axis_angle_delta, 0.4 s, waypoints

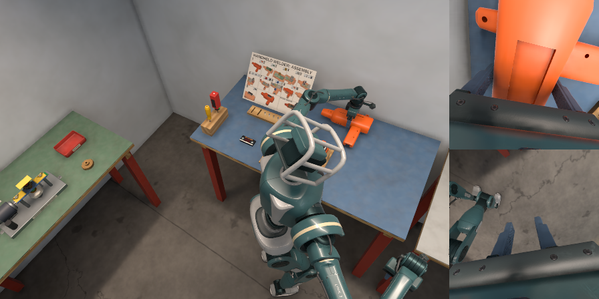R 302 -389 157, 0 0 -100, 52 -85 0, 38. L 559 485 43, 0 1 -100, -70 -72 -1, 95. Base. Camera -229 -595 1471, 2 60 -80, 97 -20 -12

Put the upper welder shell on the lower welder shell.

right position: 0.0 0.0 0.0
left position: -3.6 -2.0 7.2; rotation: -0.58 0.50 -0.65 0.7; gripper: 8.6
base: 0.0 0.0 0.0
